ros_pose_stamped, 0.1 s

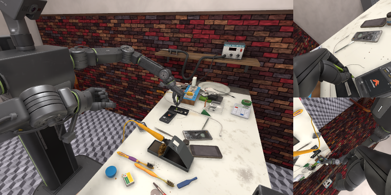R 485 -5 316, 60 76 -24, -79 54 -29, 16, tips 14 20 91, 14 59 92, 5 37 62, -8 34 56, -18 33 50. L 570 482 78, 5 -14 -99, -100 -2 -5, 0, tips 16 -29 104, 14 -46 106, 5 -38 53, -8 -34 48, -17 -32 45. Camera 762 -318 558, -40 78 -48, 89 46 0
right_pose: {position: {x: 0.4846, y: -0.0053, z: 0.3165}, orientation: {x: -0.444, y: 0.648, z: 0.184, w: 0.590}}
right_gripper: {position: 0.0155}
right_thumb: {thumb_x: 0.0140, thumb_y: 0.0196, thumb_z: 0.0908}
right_index: {index_x: 0.0142, index_y: 0.0586, index_z: 0.0917}
right_middle: {middle_x: 0.0054, middle_y: 0.0367, middle_z: 0.0621}
right_ring: {ring_x: -0.0083, ring_y: 0.0338, ring_z: 0.0557}
right_little: {little_x: -0.0181, little_y: 0.0332, little_z: 0.0500}
left_pose: {position: {x: 0.5698, y: 0.4820, z: 0.0776}, orientation: {x: 0.711, y: -0.699, z: 0.068, w: 0.030}}
left_gripper: {position: 0.0000}
left_thumb: {thumb_x: 0.0163, thumb_y: -0.0291, thumb_z: 0.1044}
left_index: {index_x: 0.0138, index_y: -0.0455, index_z: 0.1057}
left_middle: {middle_x: 0.0053, middle_y: -0.0377, middle_z: 0.0529}
left_ring: {ring_x: -0.0080, ring_y: -0.0342, ring_z: 0.0480}
left_little: {little_x: -0.0171, little_y: -0.0315, little_z: 0.0454}

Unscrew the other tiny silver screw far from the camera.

right_pose: {position: {x: 0.4854, y: -0.0053, z: 0.3165}, orientation: {x: -0.444, y: 0.649, z: 0.184, w: 0.590}}
right_gripper: {position: 0.0153}
right_thumb: {thumb_x: 0.0142, thumb_y: 0.0189, thumb_z: 0.0912}
right_index: {index_x: 0.0147, index_y: 0.0589, index_z: 0.0917}
right_middle: {middle_x: 0.0055, middle_y: 0.0361, middle_z: 0.0620}
right_ring: {ring_x: -0.0084, ring_y: 0.0339, ring_z: 0.0554}
right_little: {little_x: -0.0176, little_y: 0.0331, little_z: 0.0499}
left_pose: {position: {x: 0.5676, y: 0.4791, z: 0.0756}, orientation: {x: 0.833, y: -0.546, z: 0.082, w: 0.014}}
left_thumb: {thumb_x: 0.0160, thumb_y: -0.0493, thumb_z: 0.0962}
left_index: {index_x: 0.0176, index_y: -0.0247, index_z: 0.0958}
left_ring: {ring_x: -0.0082, ring_y: -0.0344, ring_z: 0.0477}
left_little: {little_x: -0.0169, little_y: -0.0323, little_z: 0.0451}
